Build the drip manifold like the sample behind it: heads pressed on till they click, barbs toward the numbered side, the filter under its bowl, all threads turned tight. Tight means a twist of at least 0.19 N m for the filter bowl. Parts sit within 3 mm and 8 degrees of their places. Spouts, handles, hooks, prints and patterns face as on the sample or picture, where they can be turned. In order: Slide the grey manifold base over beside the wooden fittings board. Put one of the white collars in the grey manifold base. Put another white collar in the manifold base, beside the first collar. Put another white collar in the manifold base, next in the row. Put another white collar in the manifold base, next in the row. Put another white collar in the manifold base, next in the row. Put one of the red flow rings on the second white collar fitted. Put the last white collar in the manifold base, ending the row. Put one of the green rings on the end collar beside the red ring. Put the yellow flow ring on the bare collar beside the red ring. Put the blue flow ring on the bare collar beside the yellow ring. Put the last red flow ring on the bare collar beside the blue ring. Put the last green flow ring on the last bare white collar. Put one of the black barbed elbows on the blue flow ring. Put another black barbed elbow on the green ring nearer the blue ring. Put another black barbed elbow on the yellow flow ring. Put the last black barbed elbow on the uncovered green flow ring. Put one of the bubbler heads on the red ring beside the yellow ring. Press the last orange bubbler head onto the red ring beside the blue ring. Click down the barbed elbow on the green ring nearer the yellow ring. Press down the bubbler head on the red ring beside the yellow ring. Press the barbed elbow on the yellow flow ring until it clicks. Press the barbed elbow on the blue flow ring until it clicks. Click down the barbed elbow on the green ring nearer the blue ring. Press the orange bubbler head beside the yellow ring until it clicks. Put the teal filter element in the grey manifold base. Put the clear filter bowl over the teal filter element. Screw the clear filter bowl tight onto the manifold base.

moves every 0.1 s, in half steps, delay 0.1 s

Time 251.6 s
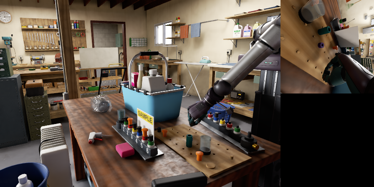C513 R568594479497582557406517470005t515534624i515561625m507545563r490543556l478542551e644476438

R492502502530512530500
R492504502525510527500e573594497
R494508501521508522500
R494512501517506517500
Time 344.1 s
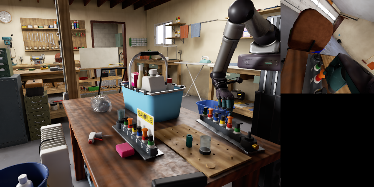C513 R608579470503597474485475404000t521544580i518542622m506544575r490540566l478539560e608462465

Ri499503501
Ri499504502
Ri499505502
hold
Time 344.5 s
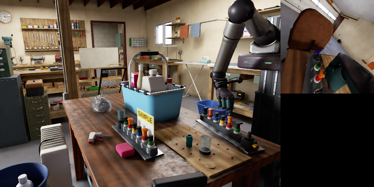C513 R608579470503597475485475404000t521544580i518543623m506544575r490540566l478539560e609462465

hold
Ri499504501
hold
Ri499505502
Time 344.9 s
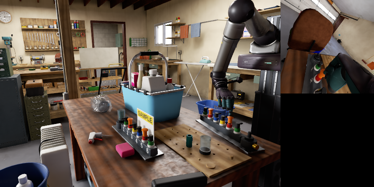C513 R608578470503597475485475404000t521544580i518545624m506544575r490540566l478539560e609461465

R500500500i499505502
Ri499505502
R500500500i500501500
R500496500
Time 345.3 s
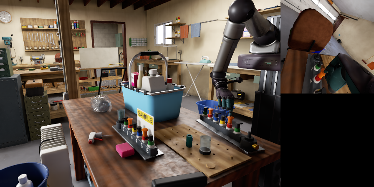C513 R608578470503597475485475404000t521544580i517550625m506544575r490540566l478539560e609461465

R500492500
R501490503
R501486503i500502501
R502482504
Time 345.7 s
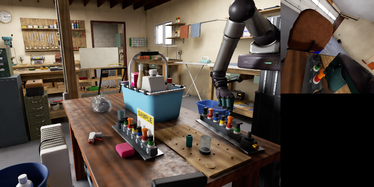C513 R608577469503597475485475404000t521544580i518546624m506544575r490540566l478539560e609460465

R502478501
R502478501504500501500
R501484498511500502500
R504490498518500503500
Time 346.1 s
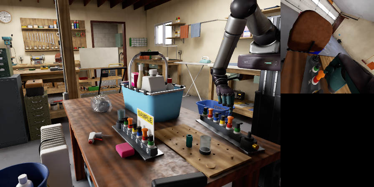C513 R608574469503597476485477404000t521544580i518548625m506544575r490540566l478539560e610457465

R503494495523500501500e552466463
R503496495527500504500
R503498495527500504500
R505498496522500503500
